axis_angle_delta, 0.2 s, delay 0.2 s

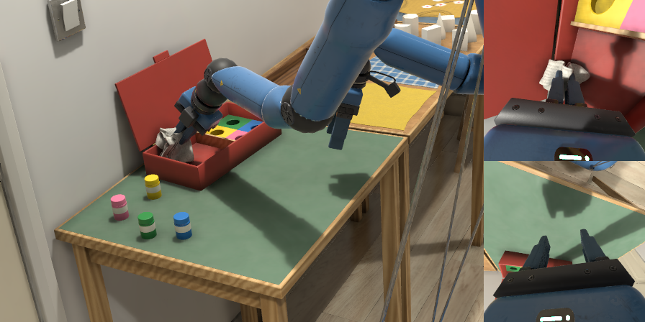R 318 -88 111, 26 14 -96, -47 88 0, 60. L 693 -55 72, 65 -7 -76, -76 8 -65, 11. Base. Camera -354 1289 853, 49 -74 -45, -86 -50 -11

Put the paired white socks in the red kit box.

right position: -0.1 0.0 0.0
left position: -4.5 0.5 -2.6; rotation: -0.14 -0.97 -0.17 0.3; gripper: 0.6
base: 0.0 0.0 0.0
